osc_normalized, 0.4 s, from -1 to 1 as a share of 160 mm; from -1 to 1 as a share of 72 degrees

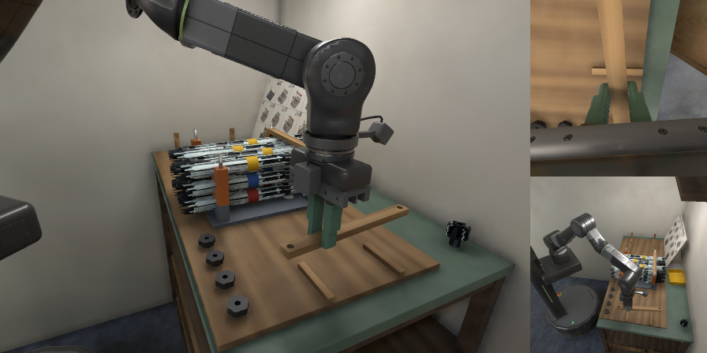R 228 -676 103, 0 0 -100, -62 -79 0, 21. Base. Camera -151 -734 343, 87 34 -37, 37 -93 1

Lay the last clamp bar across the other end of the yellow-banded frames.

[0.304, 0.579, 0.498, -0.003, -0.002, 0.410, 1.00, 0.000, 0.000, 0.000]
